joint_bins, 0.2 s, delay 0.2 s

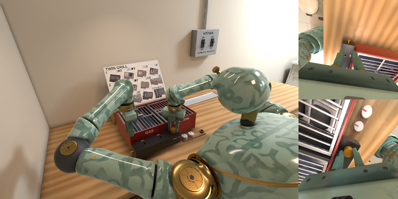R joints 127 8 -101 94 141 -97 -16, 474 22 101, 0 1 -100, -79 -61 0, 28. L joints 124 56 -84 110 158 -134 16, 472 268 177, 0 -1 -100, 100 -1 0, 28. Torso joints 195. Base. Camera -80 432 606, 81 -40 -43, -46 -89 -4

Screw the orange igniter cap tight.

148 121 105 128 141 153 195 54 129 128 128 128 128 128 128 64 127 128 128 128
